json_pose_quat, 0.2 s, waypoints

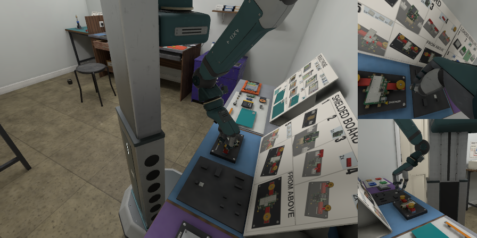R 117 -280 74, 10 -1 -99, -1 -100 1, 0, tips 15 37 124, 16 58 125, 7 44 74. Base. Camera -250 -564 483, 42 69 -58, 87 -50 4
{"arm": {"position": [0.117, -0.280, 0.074], "rotation": [0.006, 0.999, -0.003, 0.052], "gripper": 0.000, "thumb": [0.015, 0.037, 0.124], "index": [0.016, 0.058, 0.125], "middle": [0.007, 0.044, 0.074]}, "base": [0.000, 0.000, 0.000]}

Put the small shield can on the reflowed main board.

{"arm": {"position": [0.116, -0.281, 0.074], "thumb": [0.016, 0.037, 0.124], "index": [0.016, 0.059, 0.126]}, "base": [0.023, -0.001, -0.125]}
